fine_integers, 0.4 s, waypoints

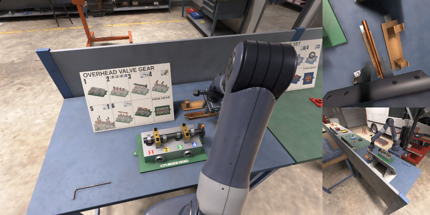R 529 -200 72, 30 1 -95, 95 0 30, 28. Base. Head -11 46. Camera 20 137 666, 68 -14 -72, -20 -98 0
52920,-20011,7199,20580,20591,3280,2760,0,0,0,-1997,8010

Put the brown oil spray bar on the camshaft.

53636,-20075,4398,20575,20585,3280,2760,-1,-9,0,-2001,8010
